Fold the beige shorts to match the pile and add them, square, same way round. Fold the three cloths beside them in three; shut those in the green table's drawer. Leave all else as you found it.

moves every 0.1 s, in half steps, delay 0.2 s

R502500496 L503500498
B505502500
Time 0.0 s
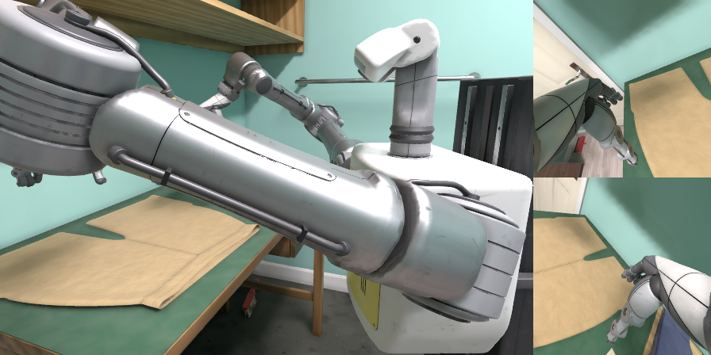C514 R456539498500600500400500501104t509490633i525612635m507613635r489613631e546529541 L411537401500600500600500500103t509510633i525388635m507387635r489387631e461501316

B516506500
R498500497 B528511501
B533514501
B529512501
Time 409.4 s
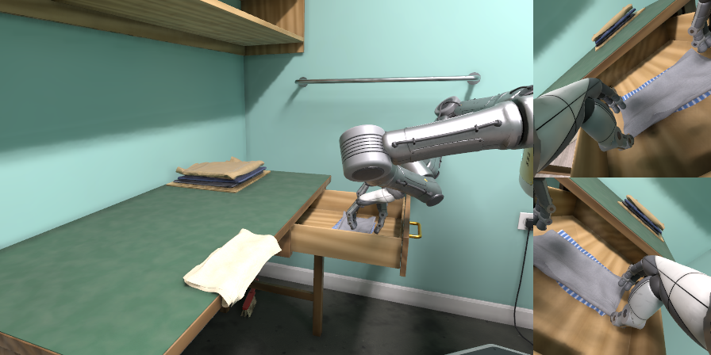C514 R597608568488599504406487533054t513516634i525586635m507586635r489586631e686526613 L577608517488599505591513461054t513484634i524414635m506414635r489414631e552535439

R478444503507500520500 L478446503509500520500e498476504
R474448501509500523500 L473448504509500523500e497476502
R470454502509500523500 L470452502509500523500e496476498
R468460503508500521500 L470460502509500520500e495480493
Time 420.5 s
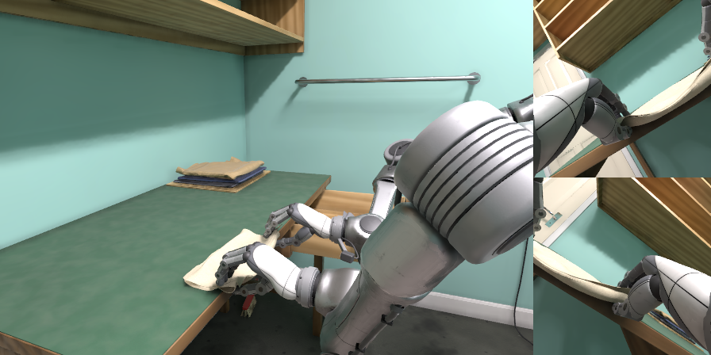C514 R501589452423557527446418518011t516533635i525560636m507560636r489560632e600553503 L481589401425557533553582477012t516468634i525440636m506439635r489439631e544519320

R500496503t501506500i500493499m500494500r500494500 Lt501496500i500506499m500505500r500505500
R500496503t501507499m500495499 L501496502t501495500i500505499m500505500r500505500
R500496503t501509499 L500498500t501493500m500505500r500505500
R500498503t502520494i497491497m499492496
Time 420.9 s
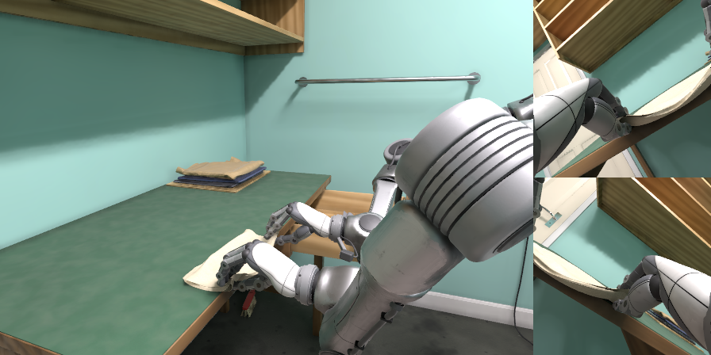C514 R500588452423557527446418518002t516536635i525554636m507554637r489553632e600553503 L481588401425557533553582477002t516464635i525446636m506445636r489445631e544518320

Rt505536484i494481491m498487493 L501498502t501496499i499501500m500502499
Rt507547473i492473486m498483490 Lt502479493i497510496m499508496
Rt507546474 Lt505463484i494520491m499512493
Rt506544475 Lt507452474i492525486m499516490
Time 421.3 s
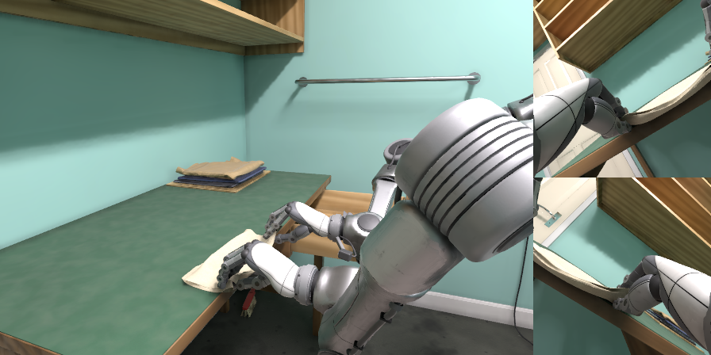C514 R500588452423557527446418518000t517540635i526554636m503554637r489551632e600552503 L481588401425557533553582477000t516463635i525447635m506446637r489449631e544518320

Rt506544475 Lt507453474
Rt506544475 Lt507453474
Rt506544475 Lt507454474m499516491
Rt506544475 Lt507454474
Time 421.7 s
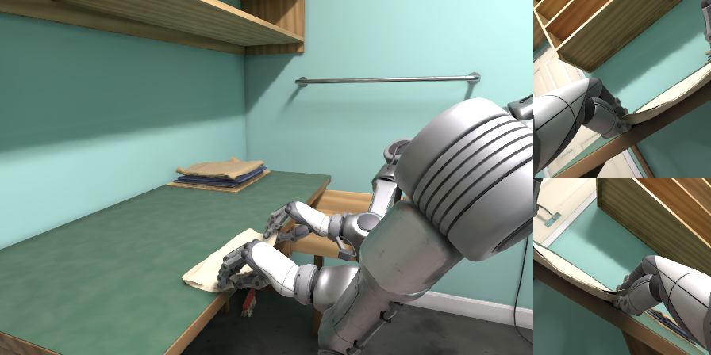C514 R500588452423557527446418518000t517541634i526554636m507554637r489551632e600552503 L481588402425557533553582477000t517461635i525448635m506446636r489449631e544518320

R504496499t506544475 L504496499t507454474
R508486497498500497500t506544475 L508486497499500496500t507454474
R517472496497500492500t506544475e495480511 L514472495497500492500t507454474
R525456494496500488500t506544475e495470521 L521456492495500489500t507454474
R534446493494500485500t506544475e496468525 L530446491494500487500t507454474
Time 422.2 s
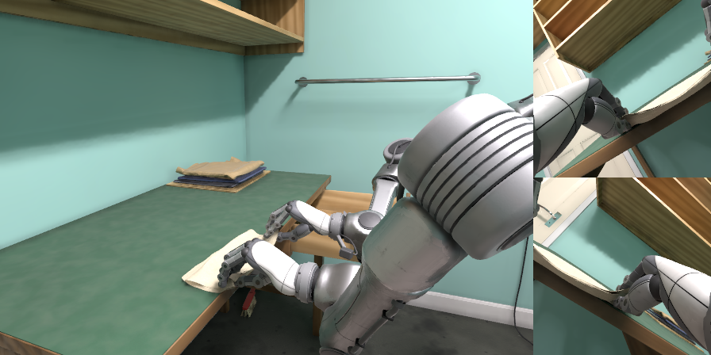C514 R501587452424559527444419519000t517541634i526554636m507554637r489551632e600552503 L481586401426559532554581477000t517461635i526447635m507446637r489449631e545518319

R539444497494500485500t506544475e501472529 L538444495494500485500t507454474
R543446502495500486500t506544475e504472529 L543446502495500486500t507454474
R544454513495500486500t506544475e507474534 L544452513494500487500t507454474
R544462525495502486500t506544475e513476542 L544460525494500487500t507454474
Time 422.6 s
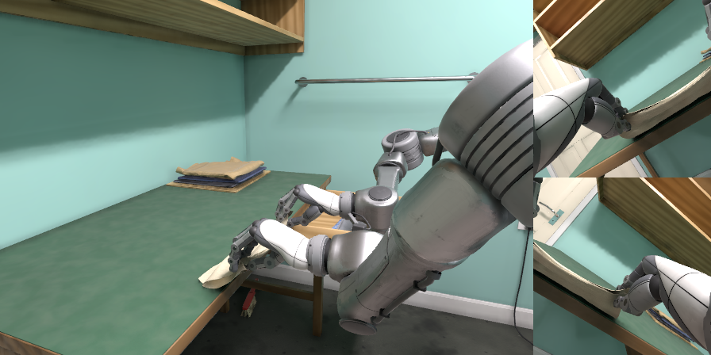C514 R508577450430567524436426522000t517541634i526554636m507554637r489551632e599546509 L488577400432567530562574474000t517461635i526447635m507446637r489449631e549508313

R542470539498502490500t506544475 L544470538496500491500t507454474
R541478547497500492500t506544475 L541476547497500492500t507454474
R537484552498500494500t506544475e530488553 L538484554497500495500t507454474e473500538
R534488555498500494500t506544475e530484553 L535486556497500495500t507454474e468500545
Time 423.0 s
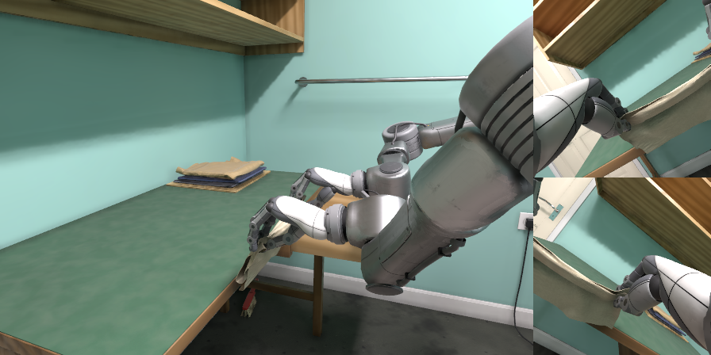C514 R516570456436573523431432524000t517541634i526554636m507554637r489551632e602541518 L497570405438573527567568471000t517460635i526447635m507446637r489449631e552503311

R533490557499500496500t506544475e531486551 L533490557498500497500t507454474e465506547
R533492557498500494500t506544475e537488552 L533492557498500494500t507454474e469510549
R531494559t506544475e539488551 L531494559t507454474e466512556
R530496560499502496500t506544475e539488548 L530494560498500497500t507454474e465510559
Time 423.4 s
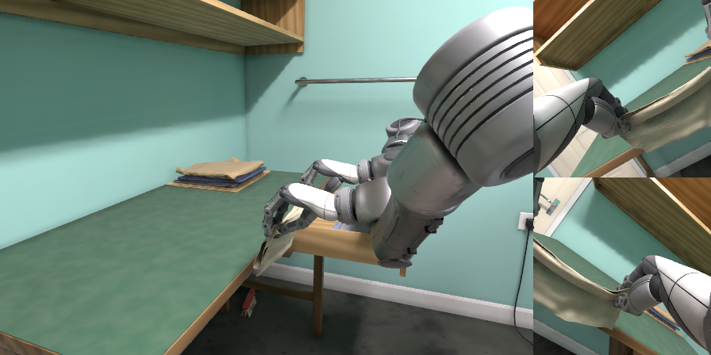C514 R523568467439576521428435525000t517541634i526554636m507554637r489551632e608538529 L503568416440576526570565470000t517460635i526447635m507446637r489449631e546503318

R528498561499502496500t506544475e543488548 L528498561498500497500t507454474e469514561
R527496559498500497500t506544475e545488547 L528498561t507454474e470512565
R527496559499500498500t506544475e547488545 L530498560499500498500t507454474e471512567
R527498559499500498500t506544475e548488544 L530496560499500498500t507454474e472512568
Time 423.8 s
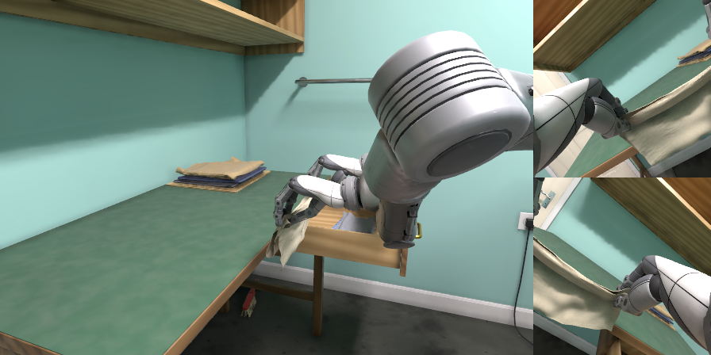C514 R529568479442578521426438526000t517541634i526554636m507554637r489551632e617536539 L509568429443578525572562469000t517460635i526447635m507446637r489449631e539505330

R527498559499500496500t506544475e552486542 L528496561499500498500t507454474e478512567
R528498561t506544475e553486541 L527498559499500498500t507454474e480510573
R528498561t506544475e555486540 L527498559499500498500t507454474
R527498562499500498500t506544475e555484537 L528496561499500498500t507454474
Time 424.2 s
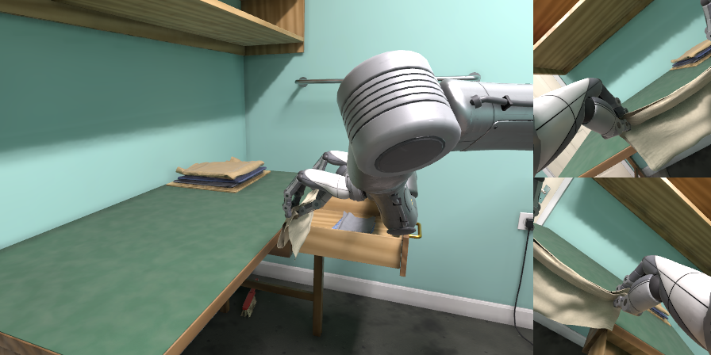C514 R534568492443580520425440526000t517541634i526554636m507554637r489551632e627533549 L514568441444579524573561469000t517460635i526447635m507446637r489449631e534508343

R525498560t506544475e553480534 L528496561498500497500t507454474
R527496559498500497500t506544475 L527498559t507455474
R527498559t506544475 L525498560500500497500t507455474
R527498559500500497500t506544475 L527498559t507455474e494508568
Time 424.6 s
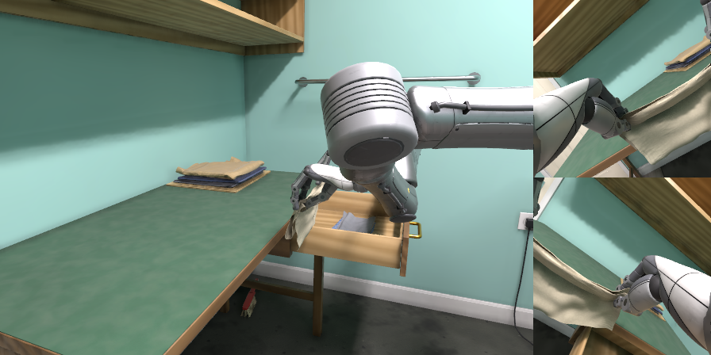C514 R539568504444580520424441526000t517541634i526554636m507554637r489551632e638530557 L519568453446581523574559468000t517460635i526447635m507446637r489449631e531509358

R526498558500500497500t506544475 L527496559499502498500t507455474
R526498558t506544475 L526496558499500498500t507455474
R525498560499500498500t506544475e557478521 L526500558499500498500t506455474
R525496560499500498500t506544475 L524498559500500497500t506455474e506506564
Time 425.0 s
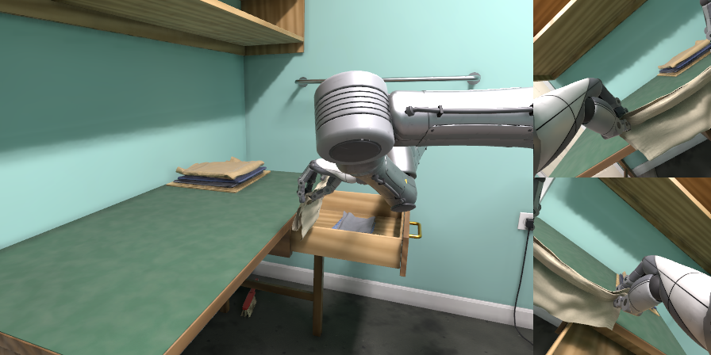C514 R544568516446582519423442527000t517541634i526554636m507554637r489551632e650526562 L524567466447582523575558468000t517460635i526447635m507446637r489449631e530511372

R524498559t506544475 L525498560t506455474e507504566
R526498558499500498500t506544475 L526494558499500498500t506455475e512506562
R526498558499500496500t506544475 L526498558499500498500t506455475e512510562
R524498559t506544475 L526500558t506455474e515508563
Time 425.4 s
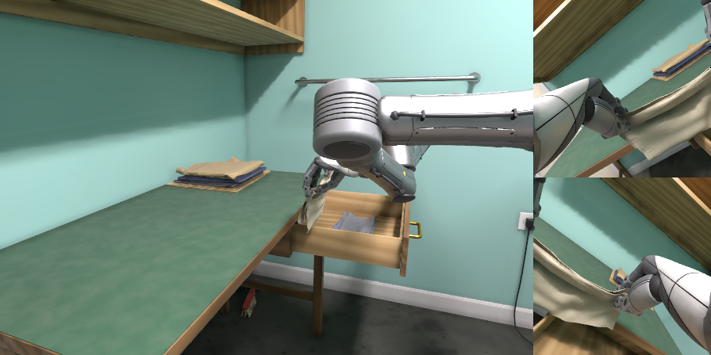C514 R548568529446582519422443527000t517541634i526554636m507554637r489551632e661522567 L529568479448582522576557468000t517460635i526447635m507446637r489449631e531513385

R523498557t506544475 L526498558t506455474e517508559
R526500558499500498500t506544475 L525498556499502498500t506455474e518504556
R526500558t506544475 L525500556t506455475e519508555
R524496559499500498500t506544475 L525498556500500497500t506455475e521508558
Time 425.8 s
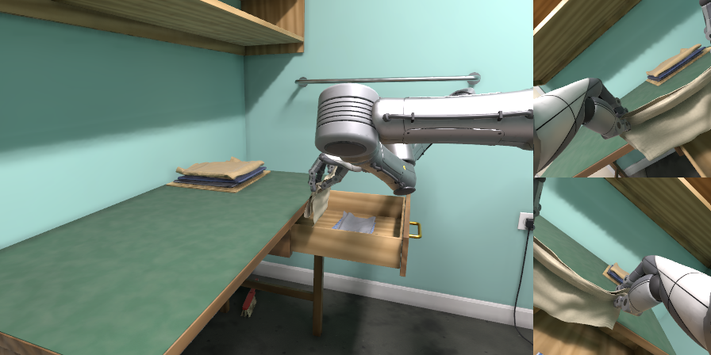C514 R553568541448583519421445527000t517541634i526554636m507554637r489551632e672518569 L534568491449583522576556467000t517460635i526447635m507446637r489449631e534514398

R526500558t506544475 L526502558t506455475e525508556
R524500559500502497500t506544475 L526500558500500497500t506455475
R525500556t506544475 L526498558t506455475
R523502557499500498500t506544475 L525502556t506455475
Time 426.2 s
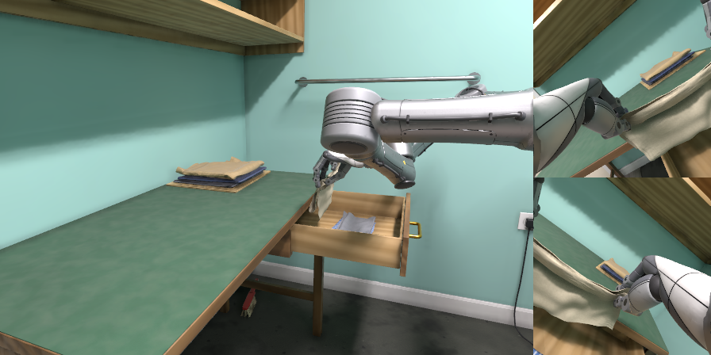C514 R558568554449584518420446527000t517541634i526554636m507554637r489551632e682515569 L538568503450584521577554467000t517460635i526447635m507446637r489449631e538515410

R523504557499500498500t506544475 L522506555499502498500t506455475e530510553
R522512555499500496500t506544475 L522512555499502496500t506455475e531508551
R519518555499500496500t506544475 L521518554t506455475e532516546
R517522552t506544475 L517522552500500497500t506455475e534520545
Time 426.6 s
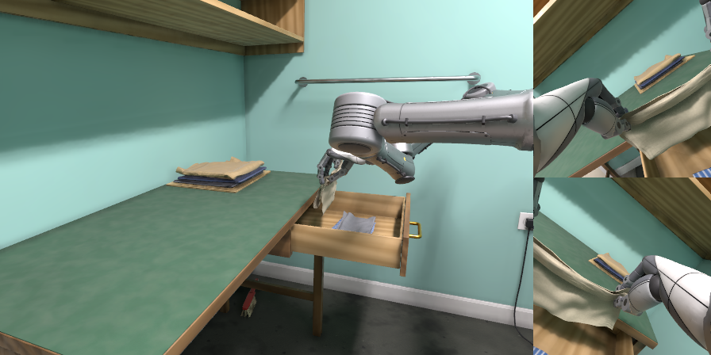C514 R563570566451585518420448528000t517541634i526554636m507554637r489551632e689513569 L543570516452585520578552466000t517460635i526447635m507446637r489449631e543518421

R514536544498500497500t506544475 L511536544499500496500t506455475e531530537
R508546536499500496500t506544475 L508546536499500496500t506455475e529530534
R500546524499500496500t506544475 L502546523499500496500t506455475e521532519
R498544514499500496500t506544475 L498544514499500496500t506455475e515532511
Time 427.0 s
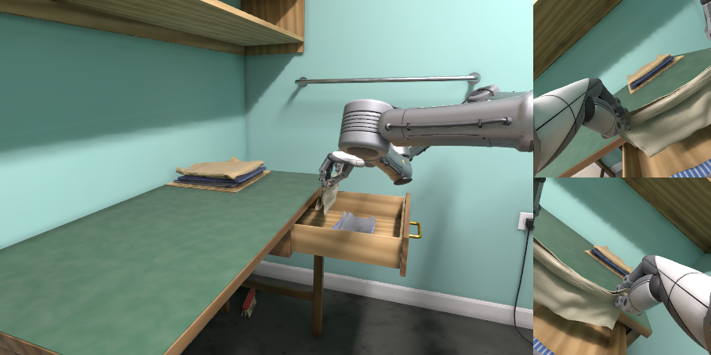C514 R566576577453587516418450529000t517541634i526554636m507554637r489551632e693515569 L546576526454587519580550466000t517460635i526447635m507446637r489449631e550521430

R497532507499500496500t506544475 L496536505t506455475e510522508
R497526502t506544475 L498528501499502498500t506455475e507516507
Rt506544475 L499512498t506455475e503512500
R502502499t506544475 Lt506455475e502508499
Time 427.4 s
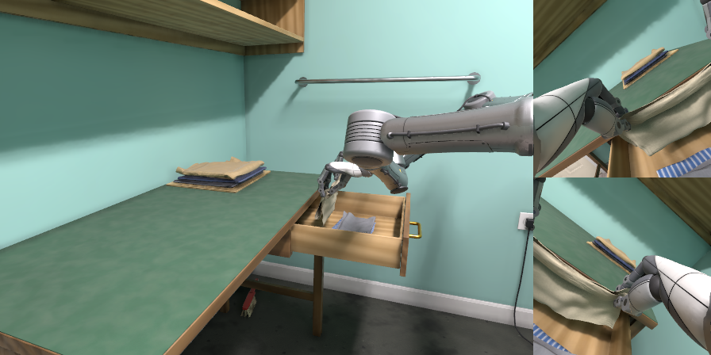C514 R565585580456588516417453529000t517541634i526554636m507554637r489551632e691520569 L546585529456588519581548466000t517460635i526447635m507446637r489449631e553526433

Rt506544475 Lt506455475
Rt506544475 Lt506455475
Rt506544475 Lt506455475
Rt506544475 Lt506455475
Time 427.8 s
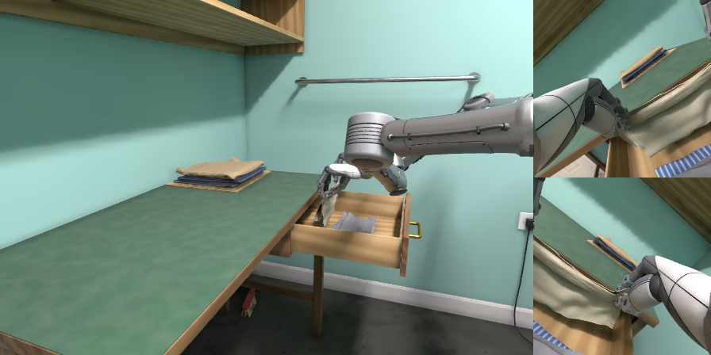C514 R565586580456588516417453529000t517541634i526554636m507554637r489551632e690522569 L545586529457588519581547465000t517460635i526447635m507446637r489449631e553528432

R499496496t506544475 L499498496t506455475
R498496494t506544475 Lt506455475
Rt506544475 L499498496t506455475
Rt506544475 Lt506455475
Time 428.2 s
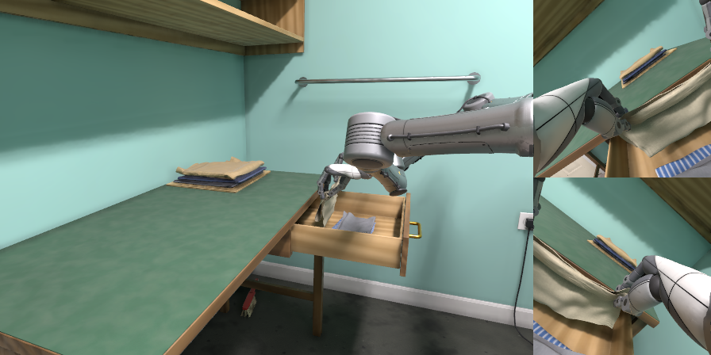C514 R565586580456588516417453529000t517541634i526554636m507554637r489551632e690522569 L545586529457588519581547465000t517460635i526447635m507446637r489449631e553528432

Rt506544475 Lt506455475
Rt506544475 Lt506455475
R499498498t506544475 L500498497t506455475
R496502498t506544475 L496504498t506455475
R494508499t506544475 L494510499t506455475
R493518500t506544475 L493518500t506455475
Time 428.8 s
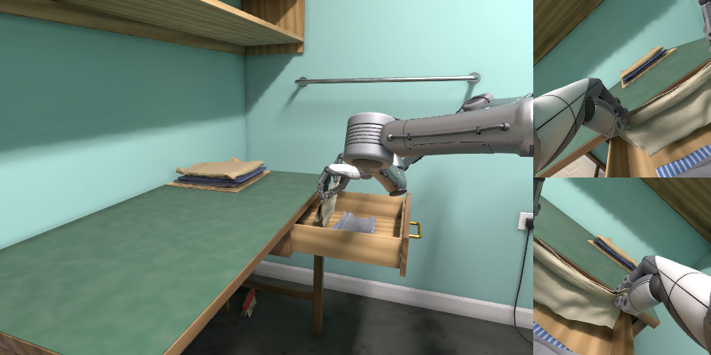C514 R565586580456588516417453529000t517541634i526554636m507554637r489551632e690522569 L545586529457588519581547465000t517460635i526447635m507446637r489449631e553528432

R494524502t506544475 L494524502t506455475
R497526500t506544475 L497526500502500499500t506455475
R500526497499500498500t506544475 L502526496500500497500t506455475e507516507
R508524494499500496500t506544475 L507524493t506455475e506512505
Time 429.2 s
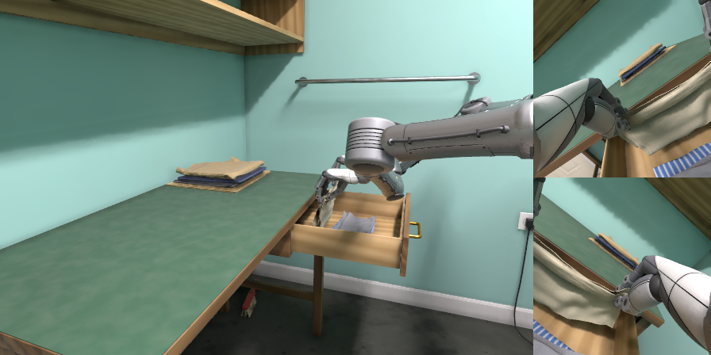C514 R563591581456588516417453529000t517541634i526554636m507554637r489551632e688525569 L543591530457588518581547465000t517460635i526447635m507446637r489449631e554530432

R514522492499500496500t506544475 L511522492498500497500t506455475
R520516491498500494500t506544475 L519518492498500494500t506455475
R523514491497500492500t506544475 L524516488497500492500t506455475
R522512489497500492500t506544475 L525514487497500492500t506455475
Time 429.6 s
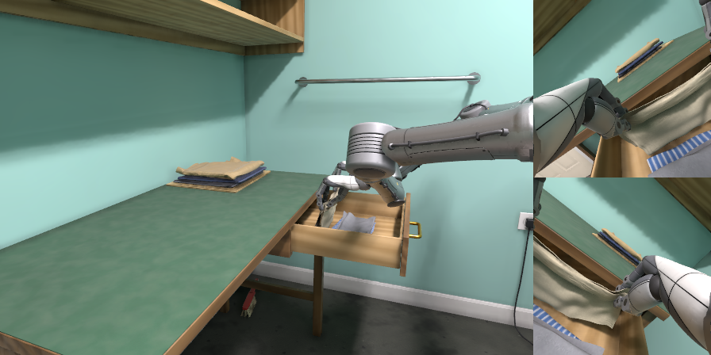C514 R565596580458589515415455529000t517541634i526554636m507554637r489551632e688528568 L545596529459589518582545464000t517460635i526447635m507446637r489449631e554533433

R524514488497500492500t506544475 L524514488497500492500t506455475
R524514488498500494500t506544475e498490501 L522514489497500492500t506455475
R522516489498500494500t506544475e503492500 L522516489497500495500t506455475
R519516489498500494500t506544475 L522518489497500495500t506455475
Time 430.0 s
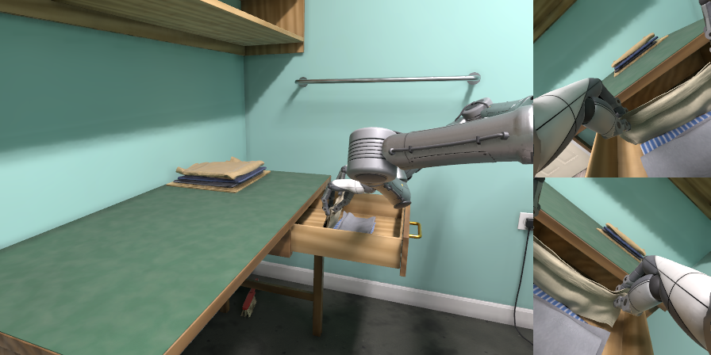C514 R570599578463592513413460530000t517541634i526554636m507554637r489551632e690526569 L550600527464592516584540464000t517460635i526447635m507446637r489449631e555535432

R520518491498500494500t506544475 L522520489498500494500t506455475
R520518491498500494500t506544475 L519518489498500494500t506455475
R520520491t506544475 L519518489t506455475e508508504
R519520489499500496500t506544475 L519520489498500497500t506455475
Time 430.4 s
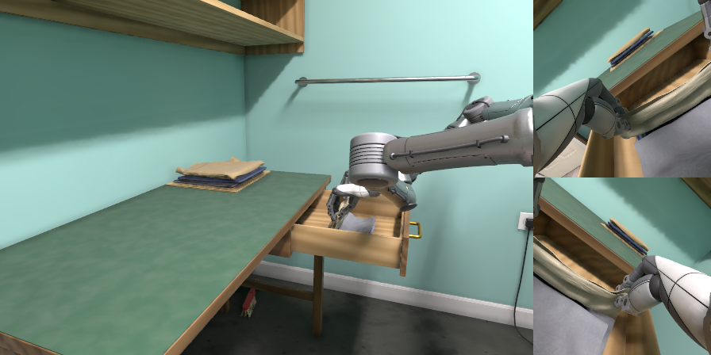C514 R574604576466593512412464531000t517541634i526554636m507554637r489551632e691525569 L555604525467593514586536463000t517460635i526447635m507446637r489449631e556538432

R520520491499500496500t506544475 L520520491t506455475
R520518491499500496500t506544475 L520520491499500496500t506455475
R520518491499500496500t506544475 L519518492499500496500t506455475
R519518489499500496500t506544475 L519518489498500497500t506455475
